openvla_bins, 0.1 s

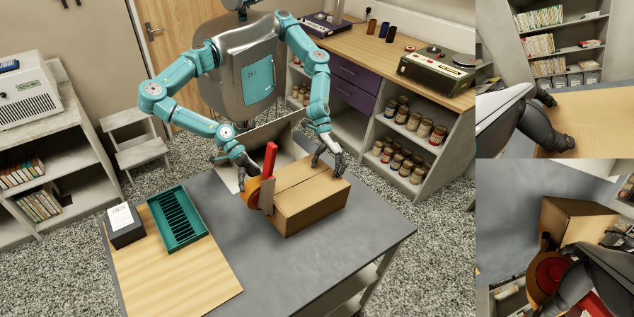R 57 114 1000, 16 84 -52, 79 21 58, 96, tips 11 -11 123, 25 107 121, 6 108 126. L 326 40 1113, -25 91 32, -77 -39 51, 73, tips 17 -6 125, 21 -90 126, 6 -98 124. Base. Camera 972, -7 -72 -69

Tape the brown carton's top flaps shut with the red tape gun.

129 122 123 126 126 131 237 129 128 128 128 128 128 128 128 128 128 128 128 128 128 128 153 128 128 128 128 129 128 128 128 128 128 128 128
